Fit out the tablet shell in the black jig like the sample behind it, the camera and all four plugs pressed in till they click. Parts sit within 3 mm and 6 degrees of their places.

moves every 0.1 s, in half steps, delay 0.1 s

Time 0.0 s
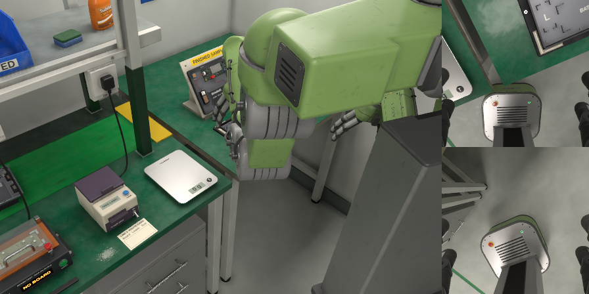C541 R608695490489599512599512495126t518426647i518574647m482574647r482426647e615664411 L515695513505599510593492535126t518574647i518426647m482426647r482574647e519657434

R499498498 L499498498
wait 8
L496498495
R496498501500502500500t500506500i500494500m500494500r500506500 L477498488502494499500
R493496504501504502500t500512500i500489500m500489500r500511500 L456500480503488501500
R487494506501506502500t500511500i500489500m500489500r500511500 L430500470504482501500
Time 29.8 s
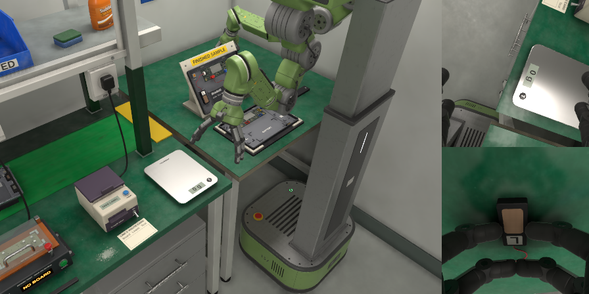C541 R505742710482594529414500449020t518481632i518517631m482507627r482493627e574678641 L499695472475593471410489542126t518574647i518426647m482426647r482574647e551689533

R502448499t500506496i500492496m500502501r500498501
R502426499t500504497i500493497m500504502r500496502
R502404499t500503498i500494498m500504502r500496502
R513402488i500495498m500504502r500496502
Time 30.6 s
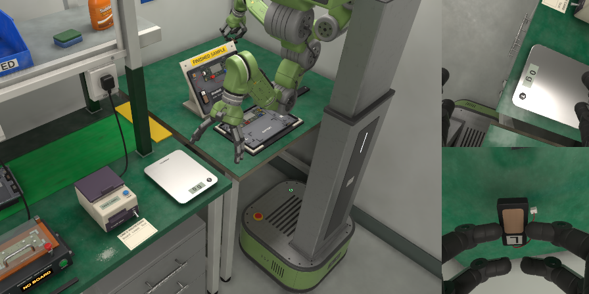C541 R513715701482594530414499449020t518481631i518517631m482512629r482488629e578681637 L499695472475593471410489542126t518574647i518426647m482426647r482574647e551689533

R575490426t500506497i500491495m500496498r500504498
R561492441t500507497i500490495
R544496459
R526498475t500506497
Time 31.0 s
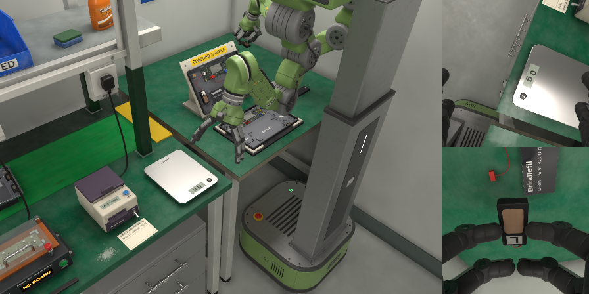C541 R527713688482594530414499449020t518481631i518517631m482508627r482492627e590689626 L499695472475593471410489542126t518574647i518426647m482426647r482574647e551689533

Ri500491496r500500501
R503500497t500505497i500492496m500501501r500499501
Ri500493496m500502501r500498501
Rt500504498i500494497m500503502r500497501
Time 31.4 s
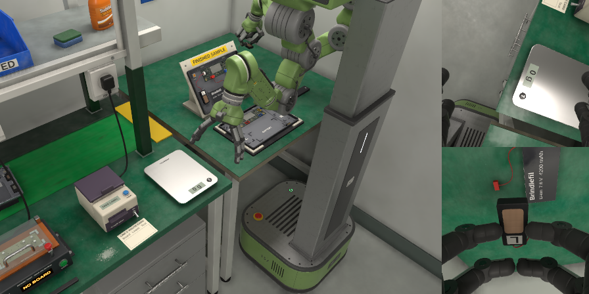C541 R529713686482594529414500449020t518481631i518517631m482509628r482491628e592690624 L499695472475593471410489542126t518574647i518426647m482426647r482574647e551689533

hold
Rm500502501
Rm500501500 B496501500
B487505500
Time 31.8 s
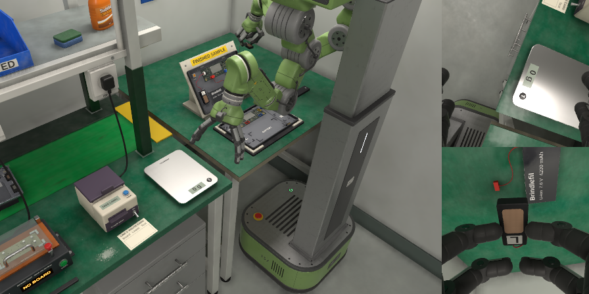C541 R529713685483594529414500449020t518481631i518517631m482511629r482489629e593690623 L499695472475593471410489542126t518574647i518426647m482426647r482574647e551689532

Ri500493496m500499499r500501499 B475511501
Rt500505497i500492496m500498499 B462516502
Rr500502499 B452519502
Rt500506497i500491496m500498499r500502499 B446522502
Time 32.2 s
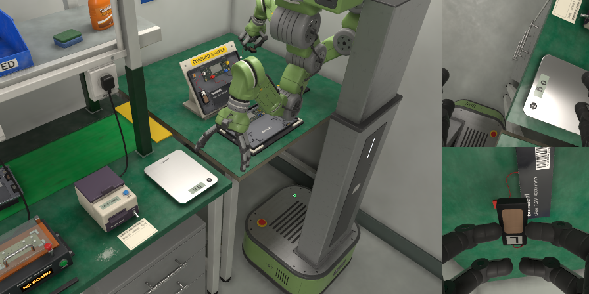C541 R535713671482594529414500449020t518481631i518517631m482510628r482490628e599691608 L505695457475592471410489542126t518574647i518426647m482426647r482574647e558689518

R503498497502500499500 B443524502
B442524502
Ri500492496 B445522501
R499500503 B452520501
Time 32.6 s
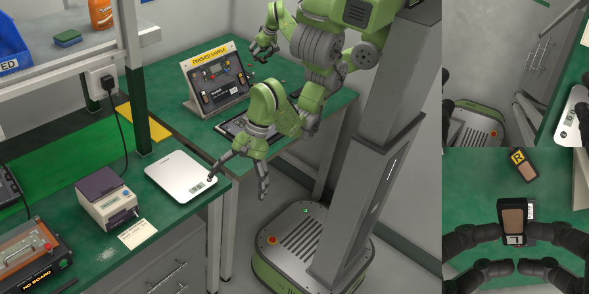C541 R545713645483594530414501448020t518481631i518517631m482509628r482491627e609691584 L516695432475593471410489541126t518574647i518426647m482426647r482574647e568689493

Rt500505497m500501500r500499500 B461516501
Ri500493496r500499501 B471512501
B484506501
Rm500501501
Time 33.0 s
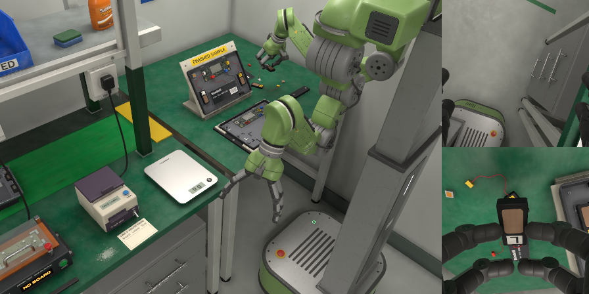C541 R551712631482594530415501448020t518481631i518517631m482510628r482490628e614690571 L523695418475593472409488541126t518574647i518426647m482426647r482574647e574689480

hold
hold
hold
hold
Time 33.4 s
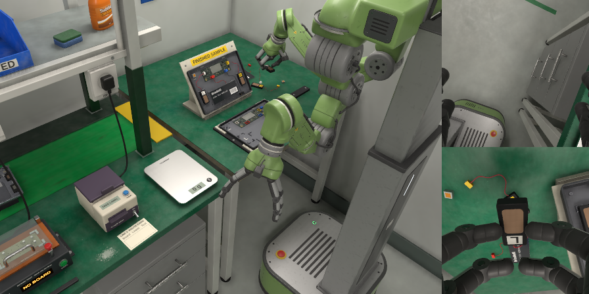C541 R550714634483594529415500448020t518481631i518517631m482510628r482490628e614690572 L522695420476592471409489541126t518574647i518426647m482426647r482574647e574689480

hold
hold
hold
hold
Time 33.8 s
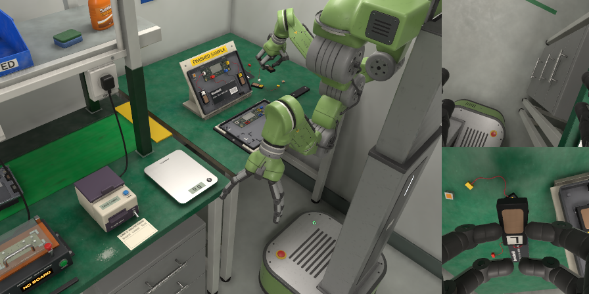C541 R550713632482594530415500448020t518481631i518517631m482510628r482490628e614690571 L522695419475593471409489541126t518574647i518426647m482426647r482574647e574689480

hold
hold
R503498495
R507498477500506500500
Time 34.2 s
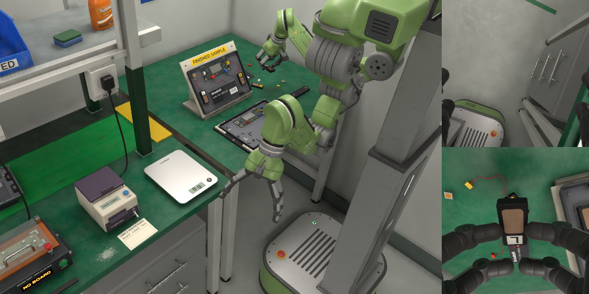C541 R550713633482594530415500448020t518481631i518517631m482510628r482490628e614691571 L522695419475593471409489541126t518574647i518426647m482426647r482574647e574689480

R511498455500512500500
R515500426498520501500
R517500407497526499500
R520500397497530499500
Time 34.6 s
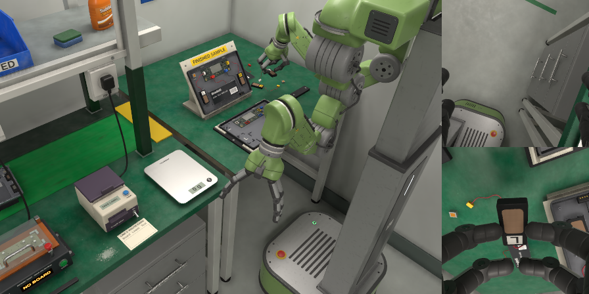C541 R553713619487594531408500460020t518481631i518517631m482510628r482490628e618693564 L522695419476593471409489541126t518574647i518426647m482426647r482574647e574689480

R521498393498530501500
R515500393498530501500
R506500391497532499500
R487502393499532498500
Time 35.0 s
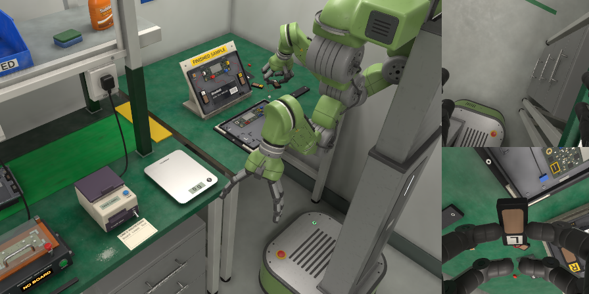C541 R556713599493594533402500479020t518481631i518517631m482510628r482490628e622693557 L522695419475593471409489541126t518574647i518426647m482426647r482574647e574689480

R468502397500532500500
R452502402500532500500
R444500409500530500500
R445502417503526501500
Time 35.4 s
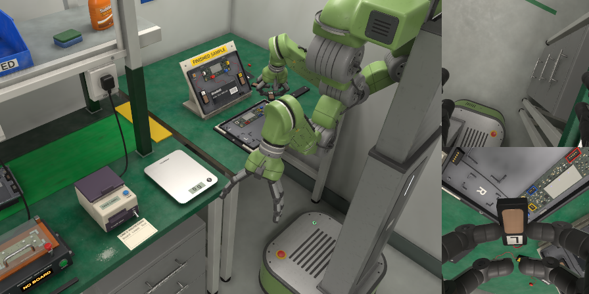C541 R548714577501594535400500502020t518481631i518517631m482510628r482490628e619688551 L522695419475593471409489541126t518574647i518426647m482426647r482574647e574689480

R452508427501522502500
R469522447501514502500e474474485 Le500502500
R483536466e493492490
R490542474499496503500e502512493
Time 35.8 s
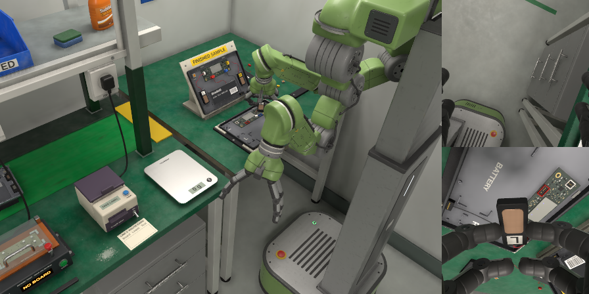C541 R539718563506593536401500516020t518481631i518517631m482510628r482490628e610680547 L522695419475593471409489541126t518574647i518426647m482426647r482574647e574689480

R492542473497488503500e504520492
R488536468498482501500e504518492
R485534465498478501500
R483532466498472501500
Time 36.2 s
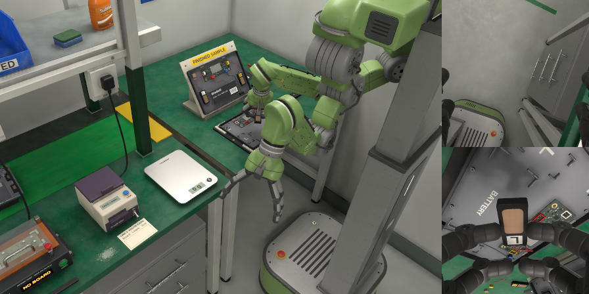C541 R537726557503593536400500507020t518481631i518517631m482510628r482490628e610683545 L522695419475593471409489541126t518574647i518426647m482426647r482574647e574690480

R483532466499466503500
R478530471499458503500
R477528474498450501500
R477524480498448501500
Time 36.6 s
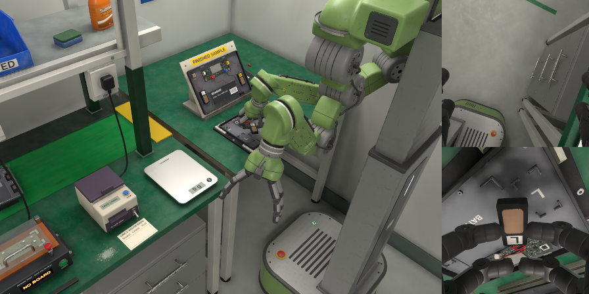C541 R531733550491594534403500475020t518481631i518517631m482510628r482490628e611688543 L522695419475593471409489541126t518574647i518426647m482426647r482574647e574690480

R478520484501452502500
R484514490501464502500
R491508492501476502500
hold
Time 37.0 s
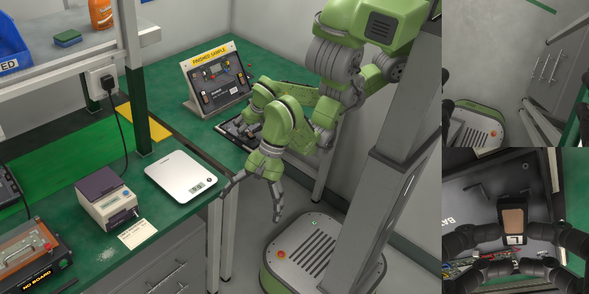C541 R527737547482593531414500449020t518481631i518517631m482510628r482490628e613690543 L522695419476593471409489541126t518574647i518426647m482426647r482574647e574690480

hold
R503500501
hold
hold
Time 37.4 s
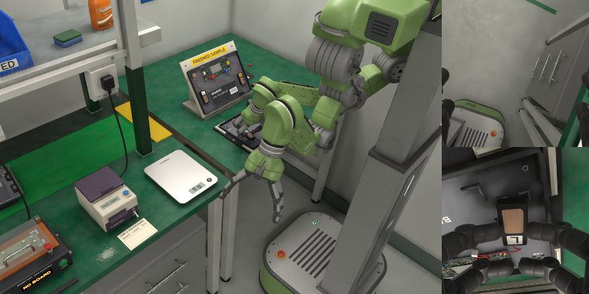C541 R526737547481593530414499448020t518481631i518517631m482510628r482490628e613690543 L522695419475593471409489541126t518574647i518426647m482426647r482574647e574690480

R498500501500490500500
R494502500498480501500
R490506503498474501500
R490506503500474500500
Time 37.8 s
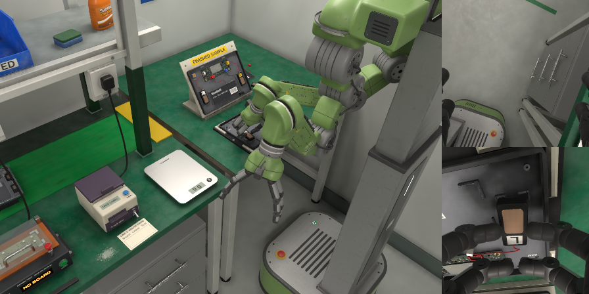C541 R525738547478594528420499441020t518481631i518517631m482510628r482490628e614690544 L522695419476593471409489541126t518574647i518426647m482426647r482574647e574690480

R494506500500480500500
R497508499500488500500
R500510500
R501508502
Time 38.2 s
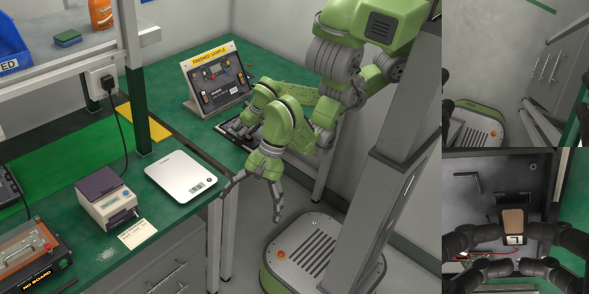C541 R523740547475594525428500431020t518481631i518517631m482510628r482490628e614691545 L522695419475593471409489541126t518574647i518426647m482426647r482574647e574690480

R503504501
hold
hold
hold
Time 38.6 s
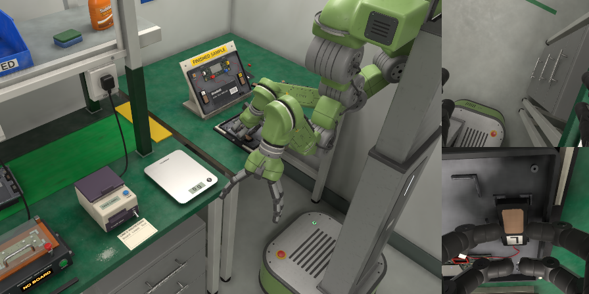C541 R524741547475594525428499431020t518481631i518517631m482510628r482490628e614692545 L522695419476593471409489541126t518574647i518426647m482426647r482574647e574690480

Rt500504498i499494497
Rt500502499i500497499
Rt500499500i500501500
Rm500501500r500499500
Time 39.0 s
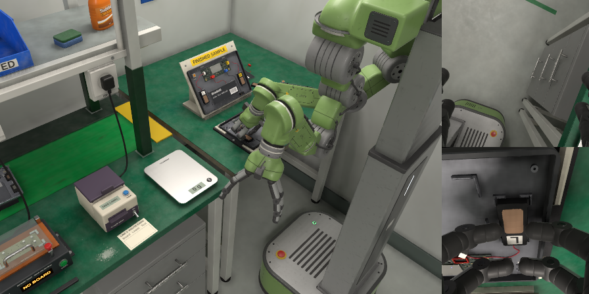C541 R524741547475594525428499431020t518481631i518517631m482510628r482490628e614692545 L522695419475593471409489541126t518574647i518426647m482426647r482574647e574690480

Rt500498500i500502500m500503500r500497500
Rt500495500i500506500m500509501r500491501
Ri500507500m500511502r500488502
Ri500505500m500510502
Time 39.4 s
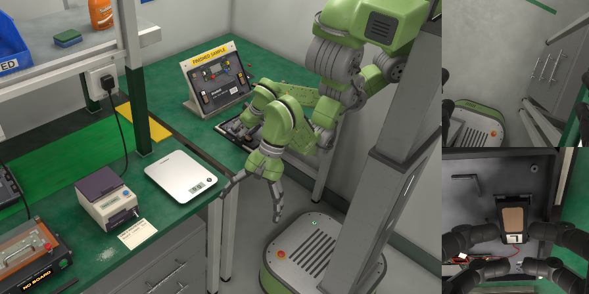C541 R524741547475594525428499431029t518477631i518522631m482517629r482483629e614692545 L522695419475593471409489541126t518574647i518426647m482426647r482574647e574690480

Rr500494501
hold
Rt500501499i500500499
hold
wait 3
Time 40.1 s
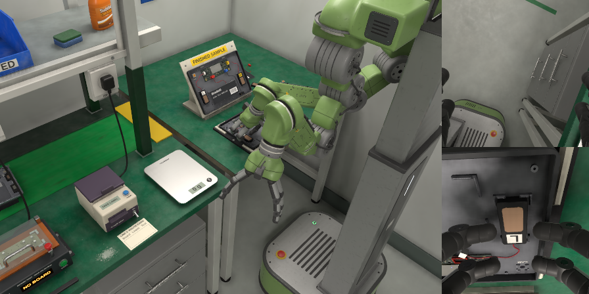C541 R524741547475594525428499431031t518477630i518523630m482523631r482477630e614692545 L522695419475593471409489541126t518574647i518426647m482426647r482574647e574690480

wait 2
R502492499
R503480501
R503466503500494500500
R504458507499484496500
R507466515498468492500
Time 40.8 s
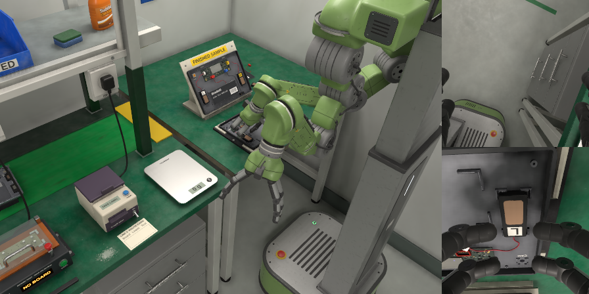C541 R524737547475594525429499430031t518477630i518523630m482523631r482477630e614691545 L522695419476593471409489541126t518574647i518426647m482426647r482574647e574690480

R510482524497454490500
R511494528497446490500
R511500530498442492500
R511500528498442494500
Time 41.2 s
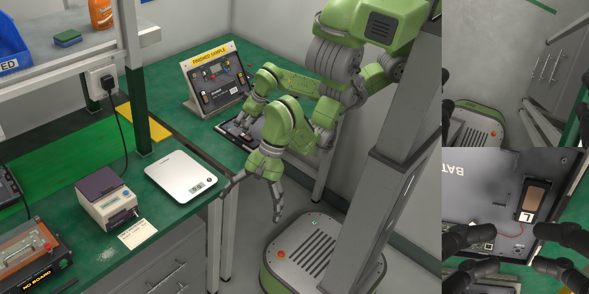C541 R525732552474596513459502409031t518477630i518523630m482523631r482477630e617689548 L522695419475593471409489541126t518574647i518426647m482426647r482574647e574690480

R513500527499442496500
R513500527497442499500
R513502527497442499500
R510500524498446501500
